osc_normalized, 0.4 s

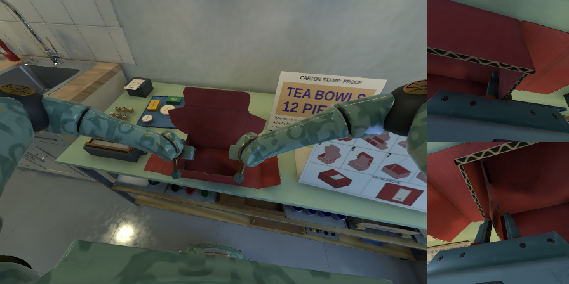R 478 -79 44, 47 -3 -88, 6 100 0, 28. L 479 161 18, 44 -3 -90, 6 100 0, 3. Base. Head 6 52. Camera 151 7 540, 62 6 -78, 10 -100 0

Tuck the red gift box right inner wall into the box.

[-0.130, -0.071, 0.296, 0.054, 0.198, 0.015, 0.54, 0.000, -0.001, -0.006, 0.000, 0.000, 0.000, 1.00, 0.000, 0.000, 0.000, 0.000, 0.000]
